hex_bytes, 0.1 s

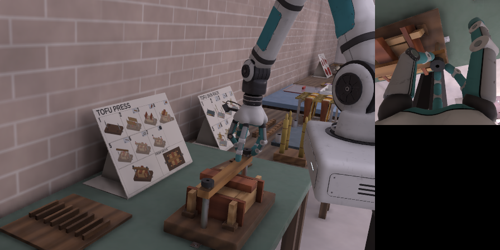R 218 393 1197, 0 100 0, 99 0 -11, 33, tips 0 -24 146, 89 -29 145, 15 20 146, -14 20 145, -90 -29 145. Base. Camera 563, 2 26 96, 100 -7 0

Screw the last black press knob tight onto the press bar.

7FD8028057FD7FF573C848007F38028457E57D78008008008008008007BD7E67D8800800800
